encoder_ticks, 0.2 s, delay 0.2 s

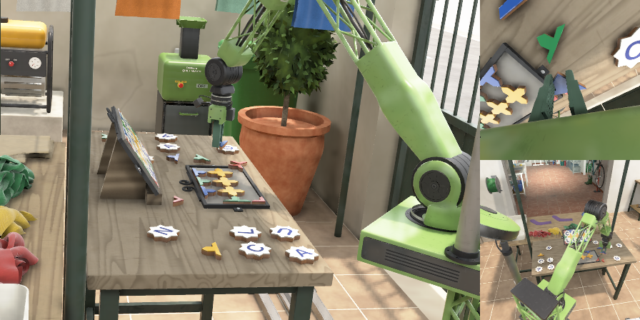R joints 6 39 109 0 31 -26, 807 -83 56, 1 0 -100, 33 -94 0, 21. Torso joints 617. Base. Camera -397 1800 699, 49 -82 -29, -84 -53 9
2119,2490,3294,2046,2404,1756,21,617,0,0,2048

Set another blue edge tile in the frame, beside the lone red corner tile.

2081,2443,3427,2047,2324,1605,9,617,0,0,2048
